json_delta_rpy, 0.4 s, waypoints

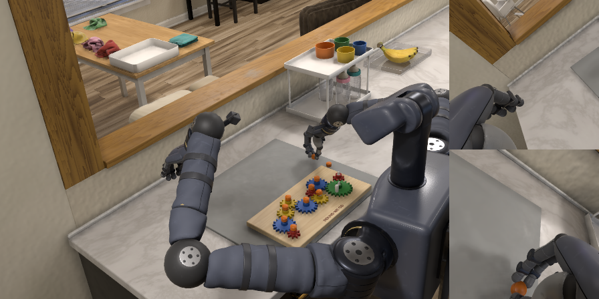R 541 -475 41, 0 0 -100, 93 -36 0, 11, tips 15 33 124, 24 59 126, 6 61 125, -10 41 58, -21 40 52. L 541 159 319, 0 0 -100, -99 13 0, 96, tips 15 12 123, 21 -106 124, 4 -106 125, -13 -107 122, -28 -104 102. Base. Camera -274 998 1109, 55 -66 -52, -80 -59 -10

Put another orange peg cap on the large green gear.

{"right": {"position": {"x": -55.9, "y": 45.7, "z": 29.6}, "rotation": {"roll": -0.1, "pitch": -0.1, "yaw": 13.7}, "grip": 0.00, "thumb": {"thumb_x": 0.2, "thumb_y": 7.8, "thumb_z": -2.0}, "index": {"index_x": -0.8, "index_y": -5.0, "index_z": -1.6}, "middle": {"middle_x": 0.0, "middle_y": -3.0, "middle_z": -1.0}, "ring": {"ring_x": -0.1, "ring_y": 0.3, "ring_z": -0.5}, "little": {"little_x": 0.2, "little_y": 0.6, "little_z": -0.7}}, "left": {"position": {"x": -0.8, "y": 0.4, "z": 0.4}}, "base": {"forward": -0.1, "left": 0.0, "turn_left": 0.0}}
